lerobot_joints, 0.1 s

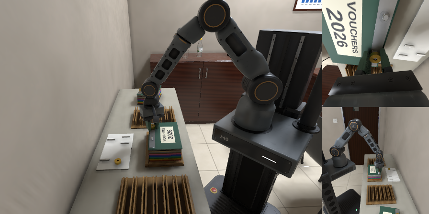R joints 51 34 113 0 33 60, 325 -326 101, 0 0 -100, 93 -36 0, 25. Torso joints 546. Base. Camera 785 213 569, -61 -64 -46, -72 69 -1
{"j1.pos": 50.9, "j2.pos": 33.8, "j3.pos": 112.8, "j4.pos": 0.2, "j5.pos": 33.3, "j6.pos": 60.0, "grip.pos": 27, "t1.pos": 546.4, "forward.pos": 0.0, "left.pos": 0.0, "turn_left.pos": 0.0}

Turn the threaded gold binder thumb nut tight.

{"j1.pos": 50.9, "j2.pos": 33.7, "j3.pos": 112.9, "j4.pos": 0.1, "j5.pos": 33.3, "j6.pos": 89.1, "grip.pos": 19, "t1.pos": 546.5, "forward.pos": 0.0, "left.pos": 0.0, "turn_left.pos": 0.0}
